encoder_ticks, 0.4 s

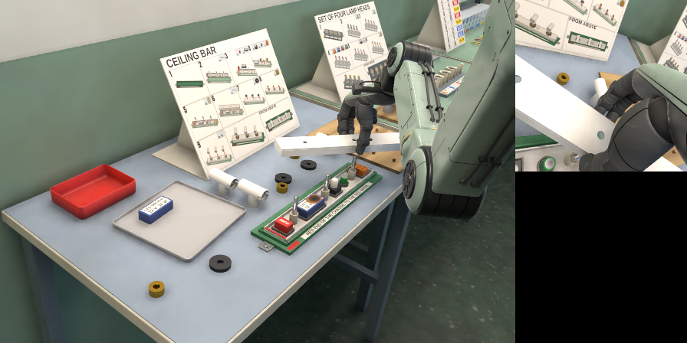R joints 59 18 91 12 -75 -18, 442 -486 112, 0 2 -100, 76 -65 -1, 52, tips 20 20 149, 31 91 150, 8 91 150, -13 51 67. Torso joints 729. Base. Camera 57 527 624, 47 -73 -50, -82 -57 7
2719,2253,3083,2184,1199,1842,52,20,20,149,31,91,150,8,91,150,-13,51,67,729,0,0,2048

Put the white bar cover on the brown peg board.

2711,2368,2886,1997,1303,2132,37,22,48,143,29,75,147,7,76,146,-13,51,67,729,0,0,2048
